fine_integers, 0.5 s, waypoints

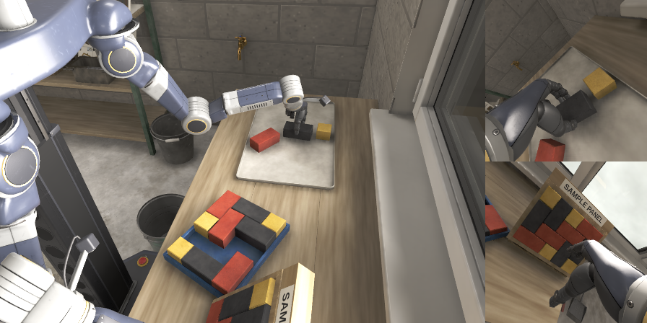R 341 -356 176, 0 0 -100, 100 0 0, 96, tips 15 -12 123, 21 106 124, 4 106 125, -13 107 122, -28 104 102. L 522 507 47, -1 -1 -100, -11 -99 1, 43, tips 15 -17 124, 24 -75 125, 6 -75 125, -10 -40 62, -21 -40 55. Base. Camera 572 -522 775, -19 73 -66, 98 21 -4
34063,-35600,17567,-22208,-22193,25,9600,1493,-1202,12307,2112,10563,12425,394,10632,12533,-1256,10667,12163,-2816,10435,10224,52178,50657,4678,31290,-1727,-119,4275,1491,-1682,12428,2395,-7453,12515,584,-7461,12517,-983,-3994,6155,-2073,-3959,5534,0,0,0

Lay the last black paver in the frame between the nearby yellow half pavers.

34017,-35672,17569,-22209,-22187,-21,9600,1492,-1201,12307,2112,10562,12425,393,10631,12533,-1256,10666,12164,-2816,10434,10224,51079,47527,10992,30911,-5215,13,2807,1980,-6002,10893,2169,-5200,11915,515,-5317,11780,-979,-4096,5697,-2119,-4117,5216,16,10,0
